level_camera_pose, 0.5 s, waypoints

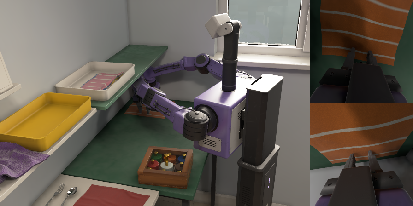R -36 902 2068, 10 94 33, -95 0 30, 41. L -90 902 1902, 10 94 33, 95 0 -30, 38. Base. Camera 1709, -1 41 91, 100 3 0
R491726767510594533405500530041 L477726726510594533595500470038 B500500500

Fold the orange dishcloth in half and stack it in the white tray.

R491729768 L478729727
